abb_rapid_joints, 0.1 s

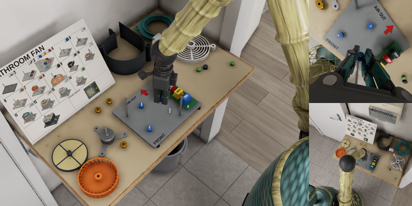R joints 150 5 -4 124 -4 -26 -16, 605 -281 982, 1 1 -100, 24 -97 -1, 17. Torso joints 648. Base. Camera 242 423 2008, 29 -52 -80, -87 -49 0
MoveAbsJ [150.4,5.5,-4.3,123.8,-4.4,-25.9,-16.4], vmax, fine, tool0;
g_MoveTo 16.9;
Set_torso [647.7];
Set_base [0.0,0.0,0.0];

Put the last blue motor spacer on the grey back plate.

MoveAbsJ [148.3,6.4,-6.0,126.2,-6.2,-21.4,-18.1], vmax, fine, tool0;
g_MoveTo 0.3;
